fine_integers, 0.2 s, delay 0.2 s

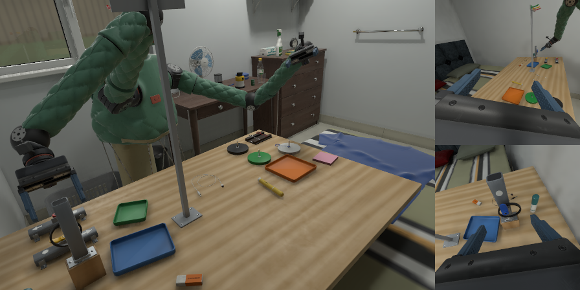R 480 -881 179, 71 -35 -61, -45 -89 0, 95. L 891 66 369, 6 -100 -7, -92 -2 -39, 110. Base. Camera 1073 -1185 555, -40 81 -42, 91 41 -8
47981,-88092,17895,25812,-6175,12667,9500,89072,6628,36904,10847,-15423,14911,11000,0,0,0

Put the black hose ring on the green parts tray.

48729,-88630,17322,26123,-6256,12185,9200,89134,6671,36851,10845,-15418,14917,11000,-5,-7,1
